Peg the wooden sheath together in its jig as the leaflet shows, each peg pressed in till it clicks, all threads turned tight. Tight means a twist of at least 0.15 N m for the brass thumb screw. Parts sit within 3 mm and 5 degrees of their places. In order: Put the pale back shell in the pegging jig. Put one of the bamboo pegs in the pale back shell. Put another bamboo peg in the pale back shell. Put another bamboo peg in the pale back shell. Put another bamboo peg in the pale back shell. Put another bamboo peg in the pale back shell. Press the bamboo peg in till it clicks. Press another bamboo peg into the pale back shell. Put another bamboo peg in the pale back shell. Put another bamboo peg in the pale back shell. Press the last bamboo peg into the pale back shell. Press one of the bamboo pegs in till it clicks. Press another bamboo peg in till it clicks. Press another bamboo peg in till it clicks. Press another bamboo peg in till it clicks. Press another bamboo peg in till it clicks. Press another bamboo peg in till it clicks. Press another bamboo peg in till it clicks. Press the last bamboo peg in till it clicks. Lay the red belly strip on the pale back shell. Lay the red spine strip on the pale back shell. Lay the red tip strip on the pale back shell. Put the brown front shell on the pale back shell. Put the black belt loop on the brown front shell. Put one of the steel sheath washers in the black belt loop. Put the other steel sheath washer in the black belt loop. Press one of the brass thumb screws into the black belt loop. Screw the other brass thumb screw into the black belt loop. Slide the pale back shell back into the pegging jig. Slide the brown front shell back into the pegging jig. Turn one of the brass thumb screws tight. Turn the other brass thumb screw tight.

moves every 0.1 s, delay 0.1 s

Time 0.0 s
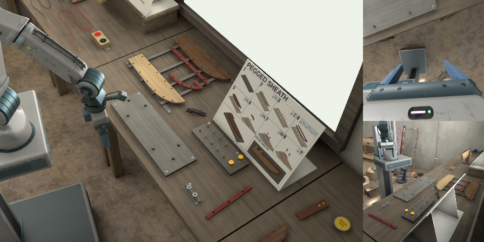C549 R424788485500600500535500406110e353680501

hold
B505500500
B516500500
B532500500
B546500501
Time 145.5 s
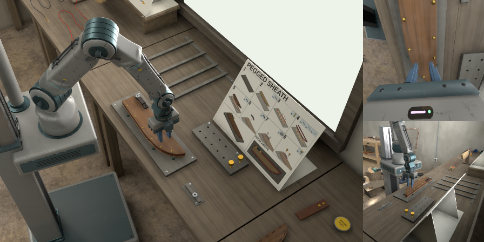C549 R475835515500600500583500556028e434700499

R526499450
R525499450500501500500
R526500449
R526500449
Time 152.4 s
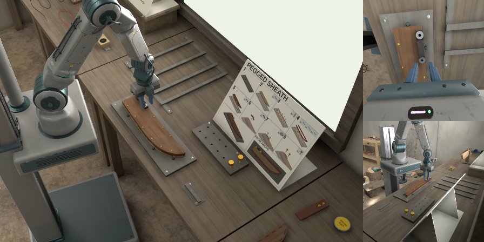C549 R455834562500600499583500556028e431696534

R543501463
R544501463
R542500463
R542499463500501500503
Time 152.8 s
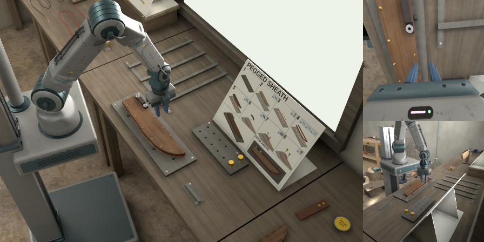C549 R472833547500600500583500556028e436699520

R543500463
R543500463
R543500462
R542500462
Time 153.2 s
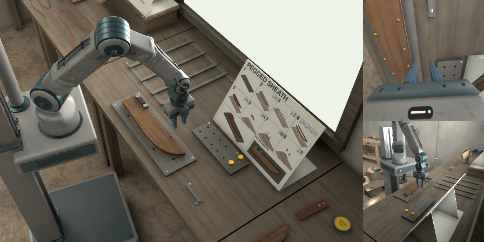C549 R490833532500600500583500555031e441704508

R542500463
R542500464
R543500463
R543500463
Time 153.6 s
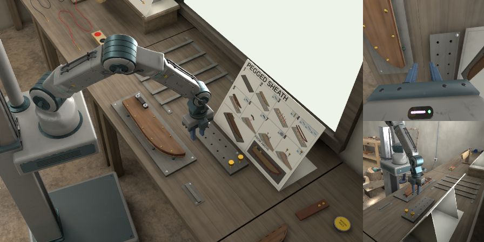C549 R508833517500600500583500555031e446712498

R543500463
R542500463499500499503
R541500464
R539500466
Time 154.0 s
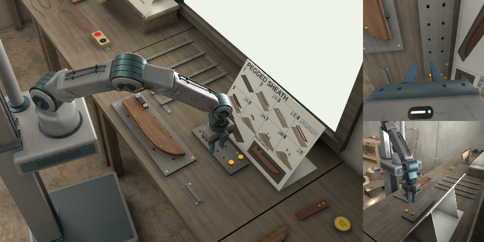C549 R525833501500600499583500555034e453724491

R530503473500500500500
R520505482
R510504492
hold
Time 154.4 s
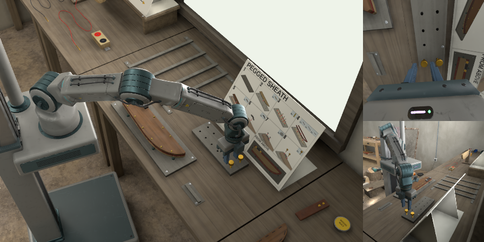C549 R537835492499600500583501555034e458736488

hold
hold
R499505501
R499510501
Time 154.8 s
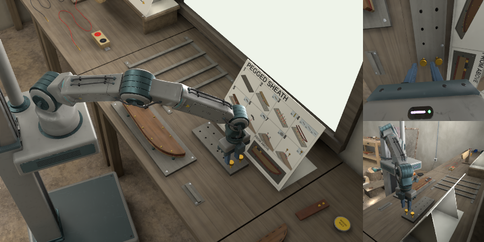C549 R537835491500600499583501555034e459736488

R499513501
R500511501
R500507501
R500503500
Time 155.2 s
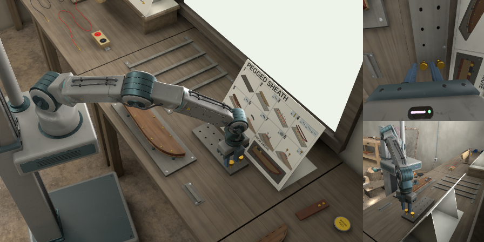C549 R537840492500600499583501555034e459739488

hold
R500500500500500500466
hold
hold
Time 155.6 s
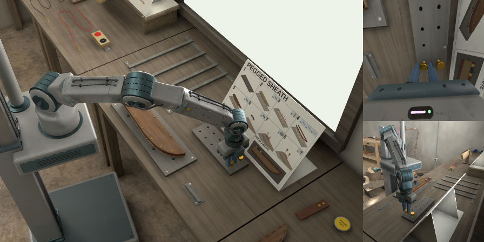C549 R537840492500600499583501555019e460739488

hold
R500498500
R500486500
R498473502
R490465509
R480466517
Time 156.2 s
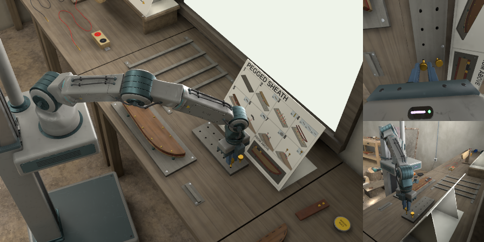C549 R537835492500600499583500555019e458736489

R470477527
R462491535
R459500539
R459500539
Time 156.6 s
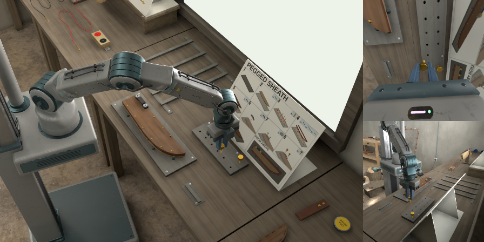C549 R525825502500600499583500555019e451721492

R458499539
R458500540
R458500539
R459500539
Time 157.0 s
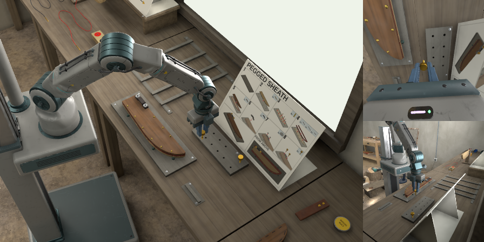C549 R508825518500600499583500555019e444709499

R459499539
R459500539
R458500539
R458500539
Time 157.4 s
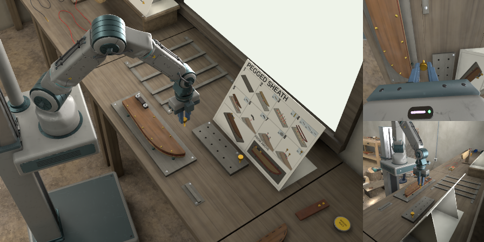C549 R491825534500600499583500555019e438701508

R458499539
R459500538
R459500538
R459500539
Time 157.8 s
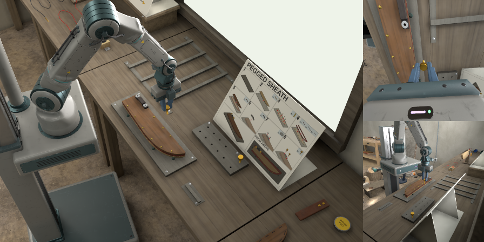C549 R473825550500600499583500555019e432696519

R458500539
R458500539
R459500538
R461500536
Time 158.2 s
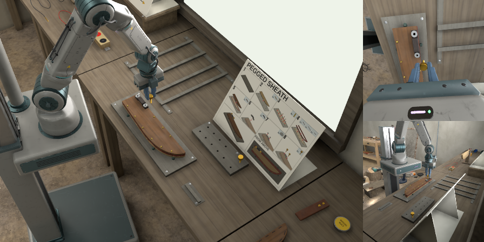C549 R456825566500600499583500555019e426692530

R470503528
R481506518
R492505508
hold
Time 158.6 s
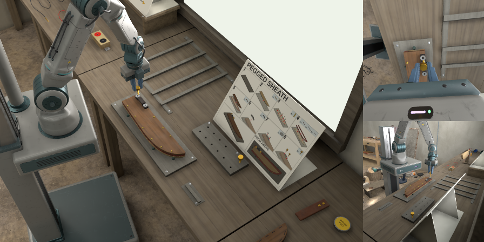C549 R443827578500600499583500555019e422692539

hold
hold
R500501500
R500503500
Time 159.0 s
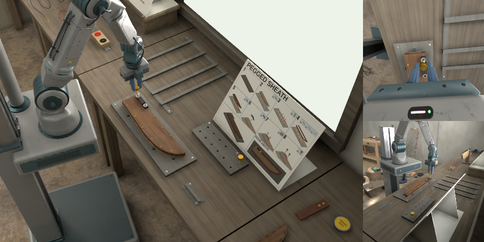C549 R443827579500600499583500555019e423692540

R500504500
R500504500
R500504499
R500504499
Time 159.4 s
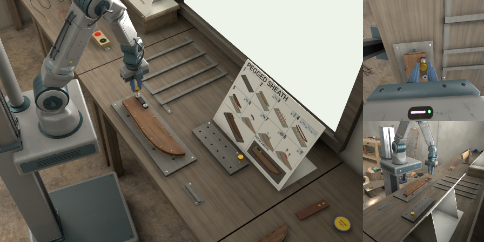C549 R443829579500600499583501555019e423693541

R501504500
R500505500
hold
hold
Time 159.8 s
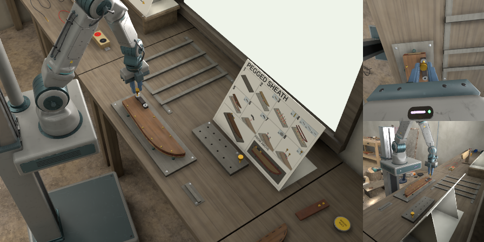C549 R443831578500600499583501555019e425694542

hold
R500502500
R500504500
R500506500
R500505500
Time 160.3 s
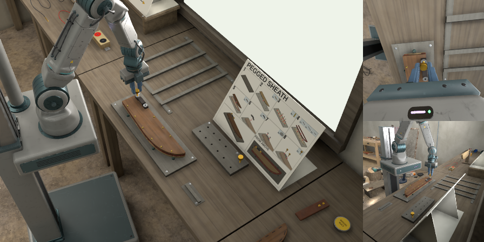C549 R443832578500600499583501555019e425694543

R500503500
hold
hold
R500504500
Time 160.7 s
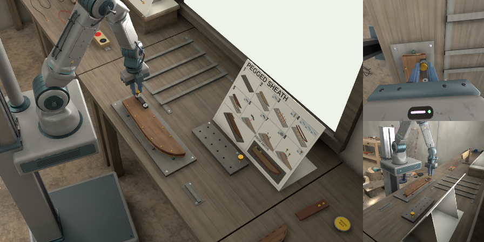C549 R443833578500600499583500555019e426695544

R500508500
R500509500
R500507500
R500504500
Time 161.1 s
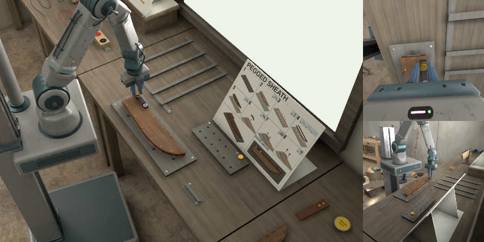C549 R443836578500600499583501555019e427697545

hold
hold
R500501500
R500500500500500500514
hold
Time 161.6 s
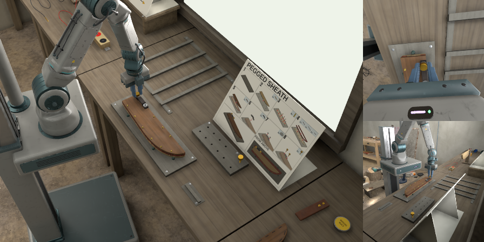C549 R443836578500600499583500555019e428697546

hold
R500499500
R501498500
R504490497500499500500
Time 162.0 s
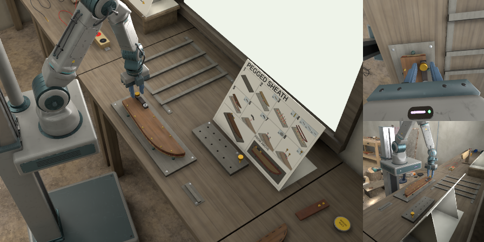C549 R443836578500600499583501555033e427697546

R510483492500497500500
R523486481501495500500
R536495472501492500500
R543500466500491500500
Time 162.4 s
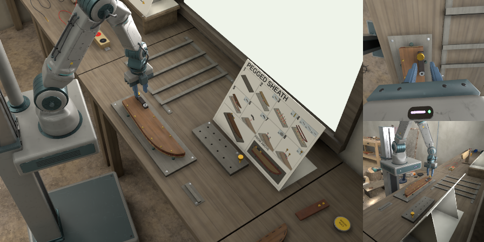C549 R449831573500600500580500560033e427695539

R544500465500491500500
R543500465500491500500
R544500466500490500500
R544500466500490500500
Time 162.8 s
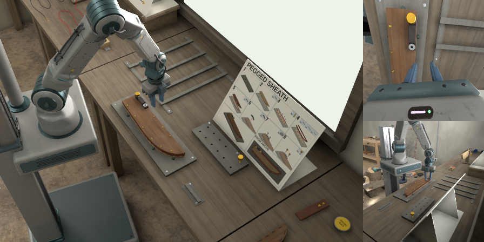C549 R467831559500600500571500570033e435698525

R543500465500491500500
R543500465500491500500
R544500466499491499500
R544500466499491499500
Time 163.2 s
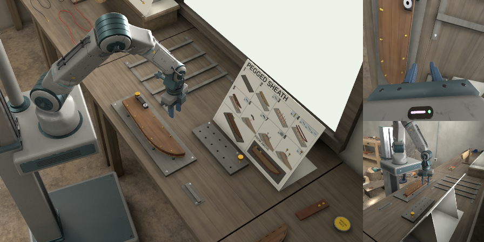C549 R486831545499600500561501579033e441704512

R543500466500490500500
R543500465500490500500
R543501465500491500500e513524473
R544500466500491499500
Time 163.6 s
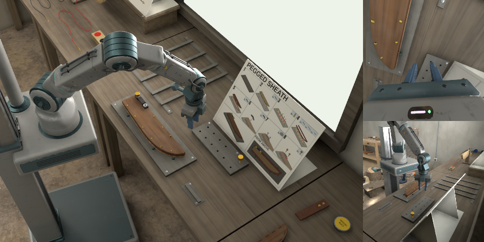C549 R504831531499600500549501587033e447712501

R544500466500491499500
R543500466500491500500
R543500466500490500500
R544500465500490499500
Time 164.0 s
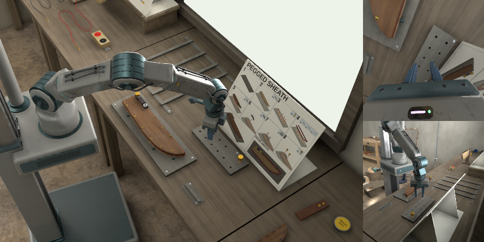C549 R522831517499600500537501593033e452723492

R543500465500491499500
R543500467500491500500
R540502469500491500500
R529508478499494499500
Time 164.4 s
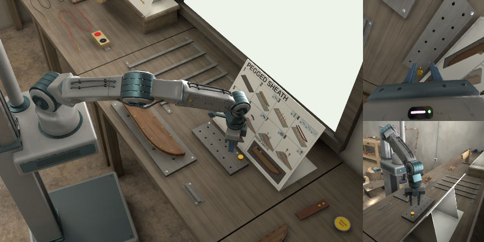C549 R540831503499600500524500597033e459737489

R516513487499497499500
R506510496
hold
hold
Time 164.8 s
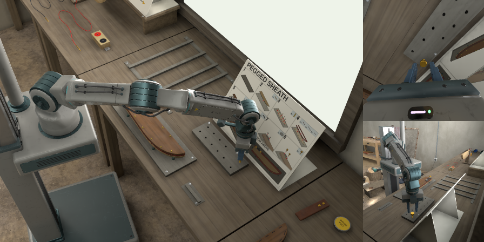C549 R546835498499600500520501598033e464748490

hold
hold
R500505500
R500510500
R500512500501500500500
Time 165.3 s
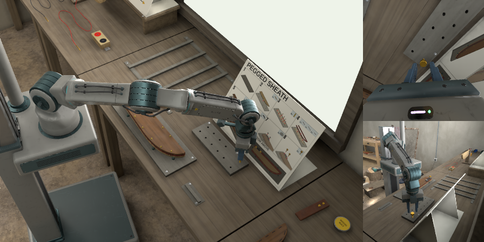C549 R546836498500600499520501598033e464748490

R500510500
R499506499
R500503500
R500501500
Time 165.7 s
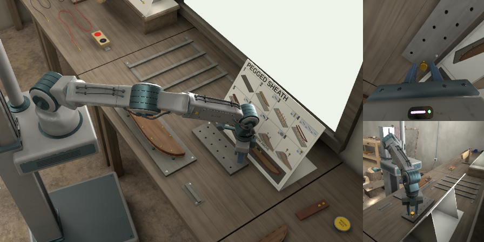C549 R546840498499600500520500598033e464751490

R500501500500500500467
R500500500
hold
hold
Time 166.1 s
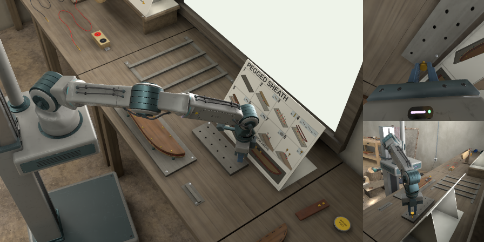C549 R546840498499600500520500598019e464751490

R500497500
R500486500
R499472501
R492460505500498500500
R484457511500496500500
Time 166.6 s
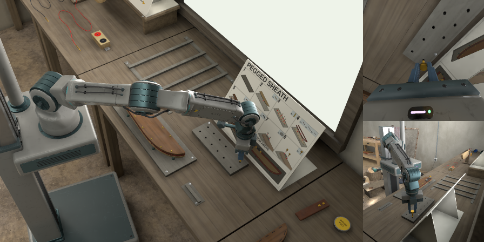C549 R546835498500600500520500598019e463748490

R471471521500493500500
R459488529500491500500e478460493
R453499534500489501500e478464495
R452499534500489501500e480468499
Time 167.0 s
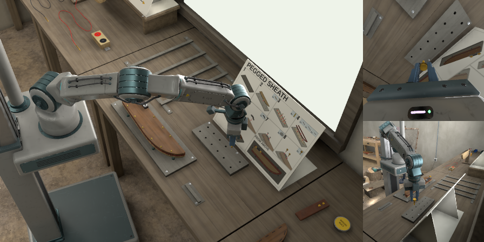C549 R535823506500600500511500599019e455731488

R452500535500489501500e481471503
R452500534500489500500e482473505
R453500535500489500500
R453500534500489500500
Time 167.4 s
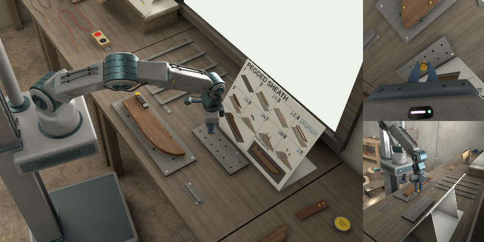C549 R515823520500600500495500600019e447718488

R453500534500489501500
R453499534500488501500
R453500534500488501500
R453500534500489500500
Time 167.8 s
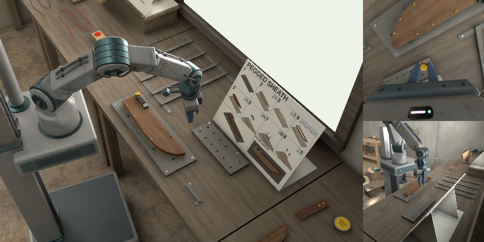C549 R496823534500600499479501598019e441708493

R453500534500489500500
R452500534500489501500
R453500534500489501500
R453500534500489500500
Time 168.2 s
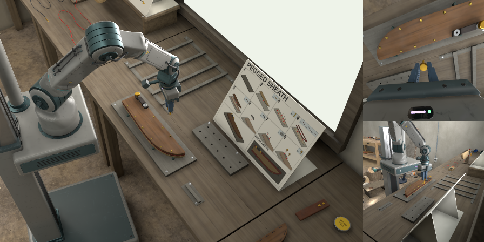C549 R476823548500600499463501593019e436701501

R453500534500489500500
R456501532500490500500
R469508523501493501500
R482513513501496501500
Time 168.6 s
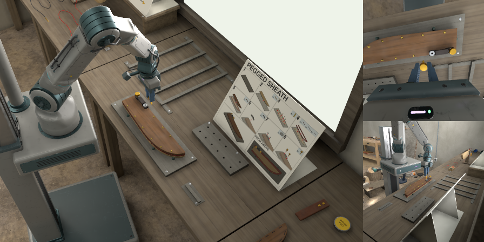C549 R457823561501600499450502586019e432696511

R493511504
R498504501
hold
hold
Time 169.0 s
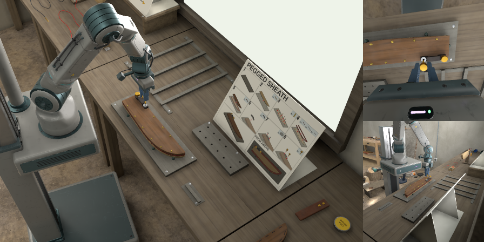C549 R452827565500600500447500585019e434698515

R501502500
R500504499
R500504500
R500504500
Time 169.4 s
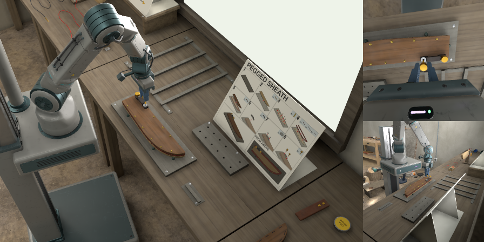C549 R452828565500600500447500585019e435698515

R500504500
R500504500
R500504500
R500505500
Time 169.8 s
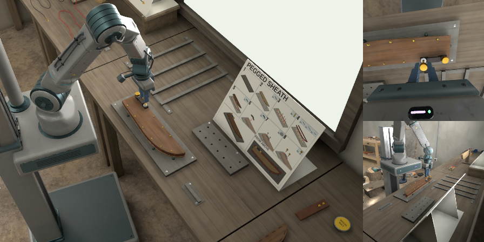C549 R452829565500600500447500585019e436699516

hold
hold
hold
R500502500
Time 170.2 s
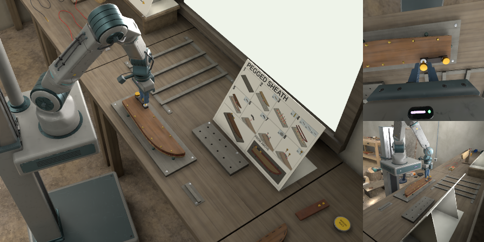C549 R452831565500600500447500585019e437700517

R500504500
R500506500
R500506500
hold
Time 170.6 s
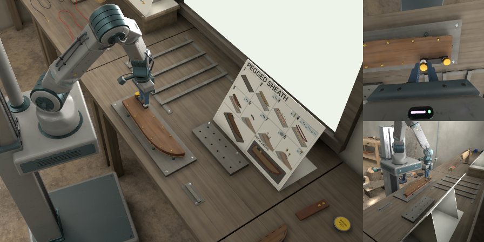C549 R452833565500600500447500585019e438700518

hold
hold
R500504499
R500507499
R500508500
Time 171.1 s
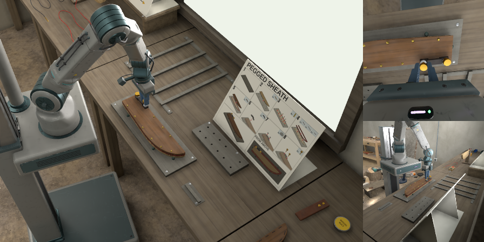C549 R452834565500600500447500585019e439701518

R500507500
hold
hold
R500501500500523499500
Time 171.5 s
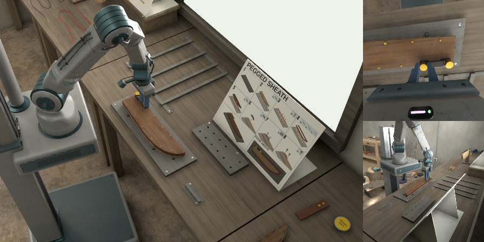C549 R452836565500600500447500585019e440703520

R500501500500546499500
R500501500500557500500
R500501500500558500500
R501501500500558500500
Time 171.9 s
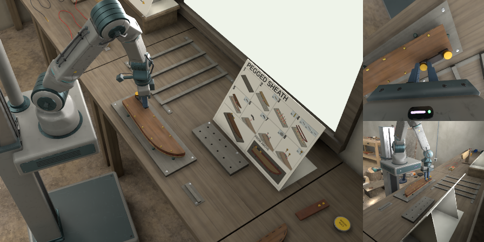C549 R452836565500600500495500600019e437700525

R501501500500558500500
R500501500500558500500
R500501500500558499500
R500501500500558499500
